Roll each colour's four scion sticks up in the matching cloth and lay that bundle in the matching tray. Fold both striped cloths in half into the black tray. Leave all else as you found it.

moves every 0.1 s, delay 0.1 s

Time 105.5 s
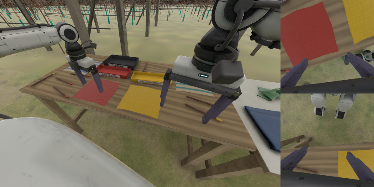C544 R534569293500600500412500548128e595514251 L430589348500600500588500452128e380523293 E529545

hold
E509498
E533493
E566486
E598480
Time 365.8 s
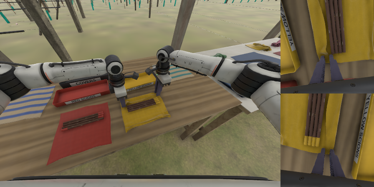C549 R527617349500600500466500594012e580544297 L473617327500600500534500406012e407542293 E500549

R501501499
R501501499500500500497 L501500499500500500497
R501501499 L501500498
R501501498500500500497 L501501498500500500497
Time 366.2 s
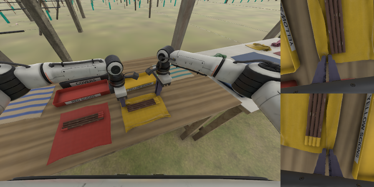C549 R527617349500600500466500594009e581544297 L474617326500600500534500406008e407542293 E500549

hold
R501501499 L500501499500500500504
R501501498 L500501498
hold
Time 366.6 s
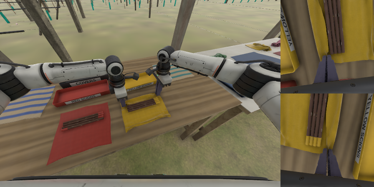C549 R527617348500600500466500594005e582544296 L474617326500600500534500406003e406542292 E500549

L501500499
L501500499500500500495
hold
R500501499 L500501500
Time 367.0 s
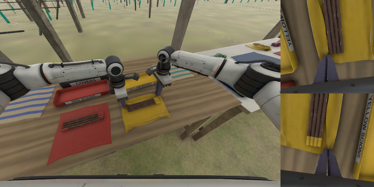C549 R527617348500600500466500594005e582544296 L474617325500600500534500406003e407542292 E500549

hold
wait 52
R500501501500500500503
R500500502500500500508 L500500500
R500500502
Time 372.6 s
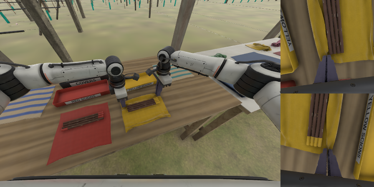C549 R527617348500600500466500594005e582544296 L474617325500600501534500406002e406542292 E500549

R500499502500500500515
R499498501
R499498501500500500503 L500499500
R499497501 L500498500
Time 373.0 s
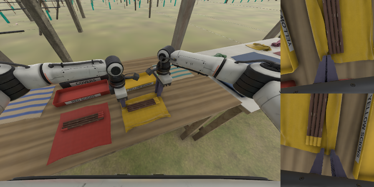C549 R527617348500600500466500594023e581543297 L474617325500600500534500406002e406542292 E500549

R499495500 L500497500
R499493499 L500494501
R499491498 L500490501
R498489498 L499487501
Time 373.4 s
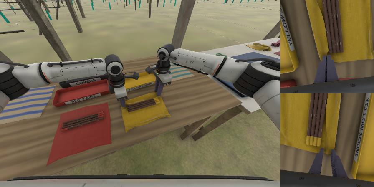C549 R527614348500600500466500594023e582542297 L474615325500600500534500406002e406541292 E500549

R498488498 L499487501
R499492499 L500492501
hold
hold
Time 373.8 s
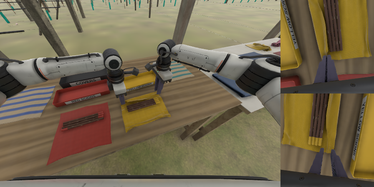C549 R526610347500600500466500594023e582540297 L474611326500600501534500406002e406539292 E500549

hold
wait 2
R499498499 L500496499
R498495498 L501492499
R497494498 L501489499
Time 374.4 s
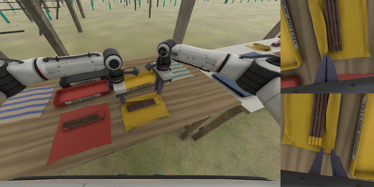C549 R526609347500600500466500594023e582540297 L474609325500600500534500406002e406539292 E500549

R496495498 L501489499
R495496497 L501490498
R495496497 L501491497
R494496497 L502491496
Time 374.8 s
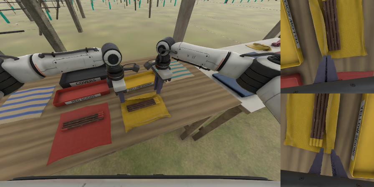C549 R524608346500600500466500594023e581539297 L474605325500600501534501406002e406537292 E500549

R493497496 L502491496
R495499497
hold
L500500500499500500500
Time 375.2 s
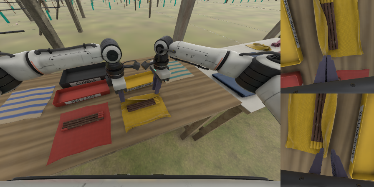C549 R522607345500600500466500594023e580539297 L475602323500600501534500406002e406536293 E500549

hold
hold
hold
R500505500500500500503
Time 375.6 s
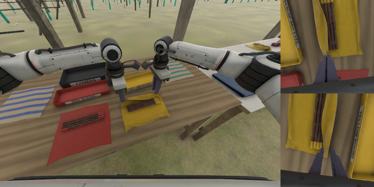C549 R522607345500600500466500594023e580539297 L475602323500600500534500406002e406536293 E500549

R500509499
R500510498
R500510499
R500510499
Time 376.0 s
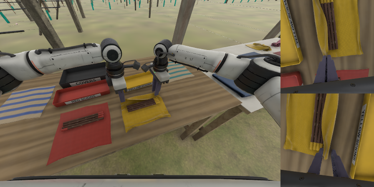C549 R522612344500600500466500594026e580541297 L475602323500600500534500406002e406536293 E500549

R500509499
hold
R500501500
R500500500500500500497
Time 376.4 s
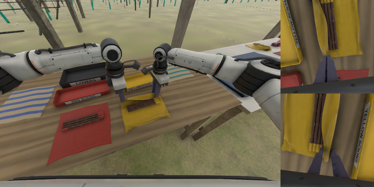C549 R522613344500600500466500594026e581542297 L475602323500600500534500406002e406536293 E500549

R500501500
R500501500500500500492
hold
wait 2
R500500500500500500495
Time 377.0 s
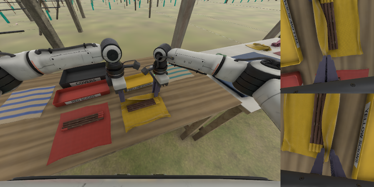C549 R522614344500600500466500594018e581542297 L475602323500600500534500406002e406536293 E500549

hold
hold
hold
R500500499500500500496
hold
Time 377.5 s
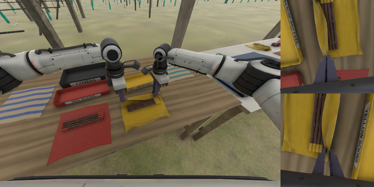C549 R522614344500600500466500594007e581542297 L475602323500600500534500406002e406536293 E500549

hold
hold
R500500500500500500497
hold
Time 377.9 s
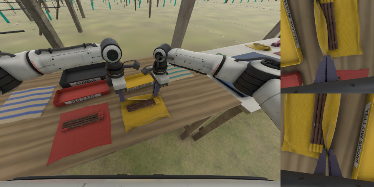C549 R522614344500600500466500594002e581542297 L475602323500600500534500406002e406536293 E500549

hold
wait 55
R501493499498500499500 L501499499
R501487497496500498500
R501487495496500498500 L501499498
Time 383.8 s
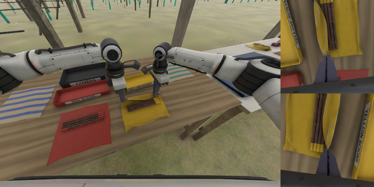C549 R522610343502600496466504594002e579540297 L475602323500600500534500406002e406536293 E500549

R502491495495500499500e498497500 L501500496501500500500e499496500
R502494494494500499500 L502501493502500501500
R503496493494500498500 L503502491503500501500
R503498492494500497500 L504503490504500501500
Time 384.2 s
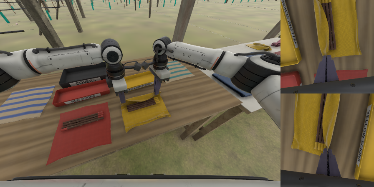C549 R523607340504599488466513593002e577539298 L476602320499600504534504406002e406534292 E500549

R503499491494500497500 L504504489504500501500
R503500492495500498500 L504505489503500501500
R503502493496500499500 L504506491503500501500
R502503493497500499500 L504507491503500501500
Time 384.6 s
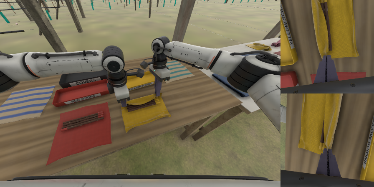C549 R524607337506598481467520592002e575539298 L478604316497600509534509406002e407535293 E500549

R502504494497500499500 L503508491503500501500
R502504494498500499500 L502509492503500501500
R502504494 L502510493503500501500
R502505495501500500500 L503510494502500501500
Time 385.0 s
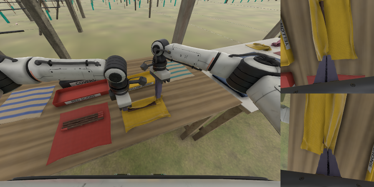C549 R525609334508597479467523592002e576540298 L479608312496599513534514407002e408536293 E500549

R502505496502500501500 L503510495502500501500
R502505497503500501500 L502511496
R501505497503500501500 L501511497502500501500
R500503498502500501500 L500507498
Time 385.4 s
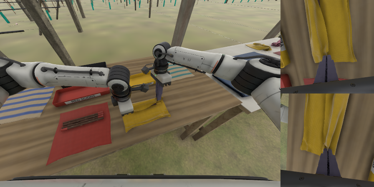C549 R526612332506598483466518592002e580541297 L480613310494598516533517407002e409539294 E500549

hold
L500500500
hold
hold
hold
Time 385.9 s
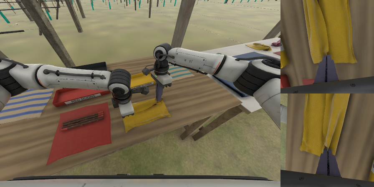C549 R526612332506598483467518593002e581541297 L480613310494598516533517407002e409539294 E500549

R500500499502500501506 L500500499499500499510
R501501498503500501509 L501501498498500499500
R502501498503500501500 L501501497
R501501498503500501515 L501501497498500500516
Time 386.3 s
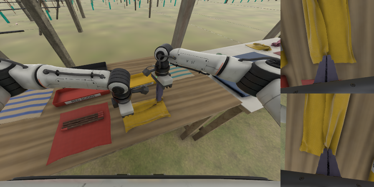C549 R526612332504599488466513593017e584541296 L480614309495599514534515407018e409539294 E500549

R501501497504500501500 L501501497498500499500
R501501497504500501500 L501501498498500499500
R501501497503500501500 L501501497498500499500
R502501496503500501500 L501502497497500499500
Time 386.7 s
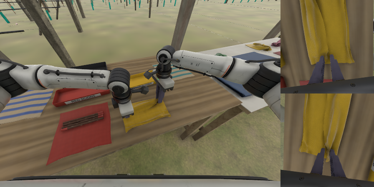C549 R527612331503600493466508594017e588541295 L481614308496599511534512407018e409540294 E500549

R502501495503500502500 L501502497497500499500
R501501495503500502500 L501502497498500499500
R501501495503500501500 L501502497498500499500
R502501494502500501500 L501502497497500499500
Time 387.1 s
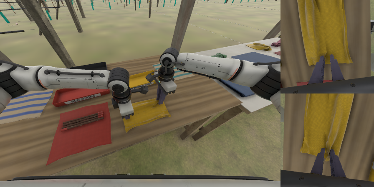C549 R527613328501600498466502594017e592542293 L481615307498600507534508406018e408541293 E500549

R502502493502500501500 L501502497
R503502493 L502501496498500499500
R503502493 L502501494497500499500
R503502493 L502501494497500499500e500499500
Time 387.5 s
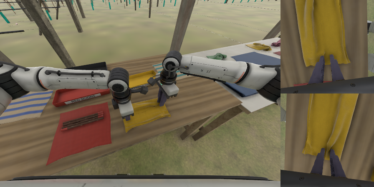C549 R528613325500600500466500594017e595542291 L482616305499600503534503406018e408542293 E500549

R503502492 L502501493e502497501
R503502491 L503500493498500500500
R503499490500500500500 L504497493
R503498490500500500503 L504493494499500499503
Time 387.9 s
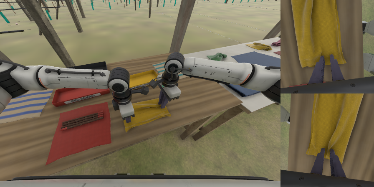C549 R530613321500600500466500594017e598542290 L483615302500600500534501406018e409540294 E500549

R502496489 L505491494
R502494486500500500505 L507490493500500500505
R503493483 L510491490
R503494480 L513493488
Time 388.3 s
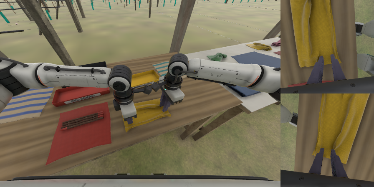C549 R531611315500600501466499594022e601541288 L486611298500600500534500406023e411539295 E500549

R501498479e506496496 L514498487
R501502482 L514502487
R501502489 L509503492
hold
